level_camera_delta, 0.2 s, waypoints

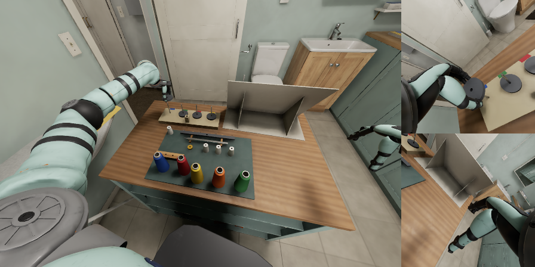R 425 325 207, 0 100 0, 21 0 98, 81, tips 13 -10 103, 18 89 104, 3 90 105. L -203 404 642, 1 100 -1, -8 -1 -100, 50, tips 13 -8 105, 18 -71 106, 3 -70 106. Base. Camera 558, -4 74 67, 100 5 0

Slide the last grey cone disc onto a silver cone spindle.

R501500500500500500500t500500500 L487528517501492501484t500494500i500502500m501504499 B501500500
